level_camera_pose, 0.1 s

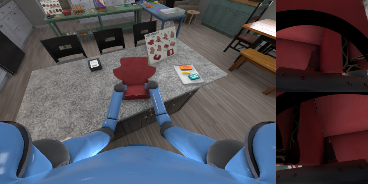R 101 708 579, -5 77 64, -100 0 -8, 14. L -151 706 554, -6 76 65, -100 0 -9, 15. Base. Head 0 55. Camera 1759, 0 82 58, 100 0 0
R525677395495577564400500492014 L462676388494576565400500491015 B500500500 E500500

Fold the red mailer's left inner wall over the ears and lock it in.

R525680395495576564400501492005 L462683390494577564400500490011
